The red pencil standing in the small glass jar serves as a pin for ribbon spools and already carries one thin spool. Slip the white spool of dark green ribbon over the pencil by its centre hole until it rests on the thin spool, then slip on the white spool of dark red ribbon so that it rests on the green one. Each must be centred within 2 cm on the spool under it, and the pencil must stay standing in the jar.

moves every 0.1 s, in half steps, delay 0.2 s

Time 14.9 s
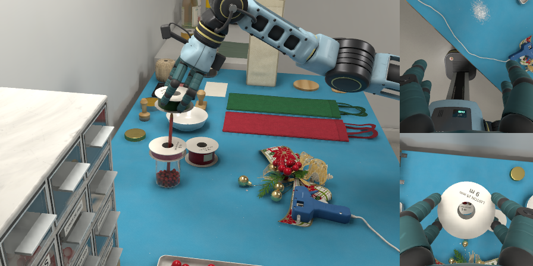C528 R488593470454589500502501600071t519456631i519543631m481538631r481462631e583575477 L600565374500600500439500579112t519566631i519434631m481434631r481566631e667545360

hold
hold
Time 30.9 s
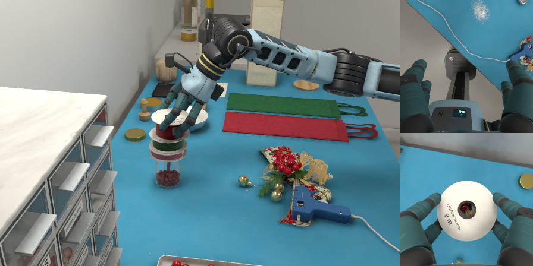C528 R487607469445584497493499600071t519457631i519545631m481537631r481465631e587587492 L600565374500600500439500579112t519566631i519434631m481434631r481566631e667545360

Rt500496500i500504500m500504500r500496500
Rt500493500i500507500m500512500r500488500
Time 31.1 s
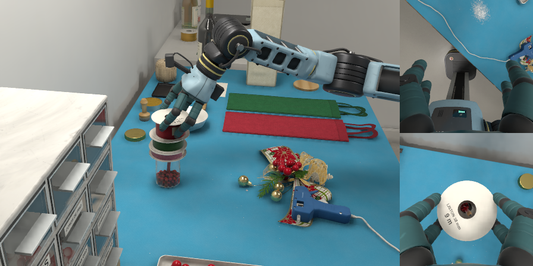C528 R487607469445584497493499600074t519456631i519546631m481538631r481464631e587587492 L600565374500600500439500579112t519566631i519434631m481434631r481566631e667545360

Rt500490500i500511500m500514500r500484500
Rt500494500i500506500r500487500
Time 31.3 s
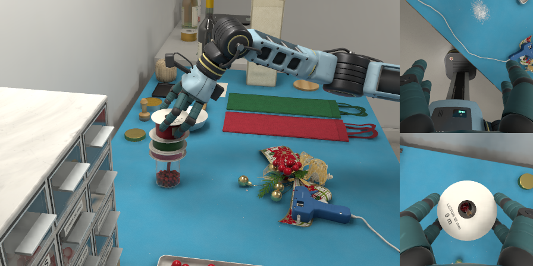C528 R487607469445584497493499600080t519453631i519549631m481541631r481461631e587587492 L600565374500600500439500579112t519566631i519434631m481434631r481566631e667545360

Rt500498500i500501500
R506494498t500493501i500505500m500510500r500490500
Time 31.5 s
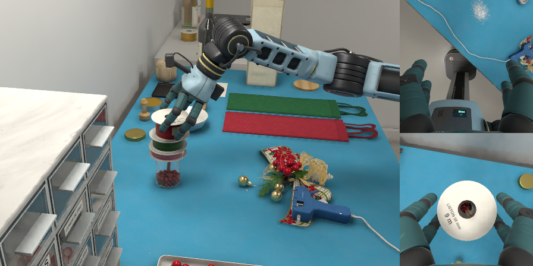C528 R487607469445584497493499600092t519447631i519555631m481550632r481451632e587587492 L600565374500600500439500579112t519566631i519434631m481434631r481566631e667545360

R512482499i500506500m500509500r500491500
R522464500t499494500
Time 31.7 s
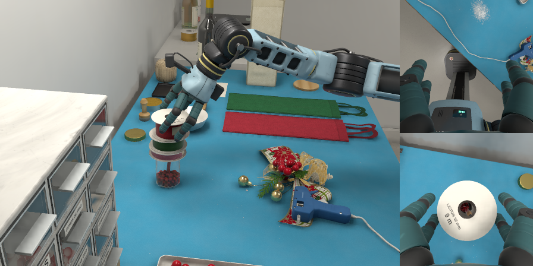C528 R487607469445584497493499600093t519446631i519555631m481553631r481447632e587587492 L600565374500600500439500579112t519566631i519434631m481434631r481566631e667545360

R532442503
R542426503
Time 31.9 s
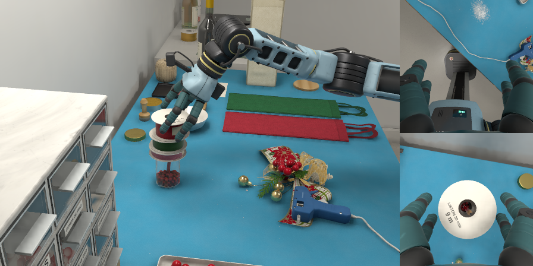C528 R488605469445584497494499600103t519440632i519560631m481559631r481441631e587586493 L600565374500600500439500579112t519566631i519434631m481434631r481566631e667545360

R550414502
R552408502
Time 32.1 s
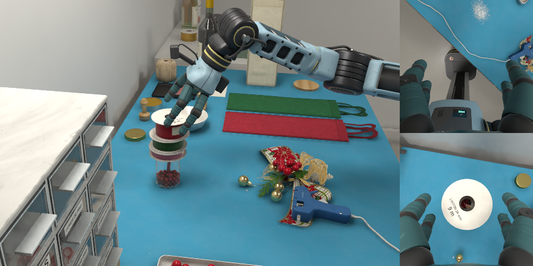C528 R491599470445583497493499600105t518440631i519561631m481560631r481440631e588585494 L600565374500600500439500579112t519566631i519434631m481434631r481566631e667545360

R552410502
R548418502
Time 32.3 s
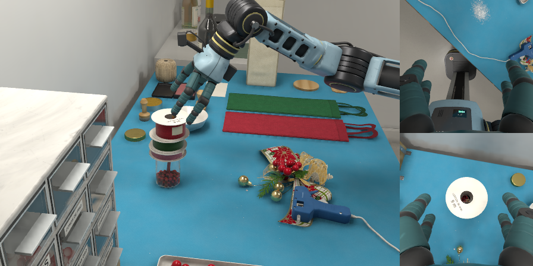C528 R495592470445583497493499600105t518440631i519561631m481561631r481440631e588583496 L600565374500600500439500579112t519566631i519434631m481434631r481566631e667545360

R538436501
R526454500
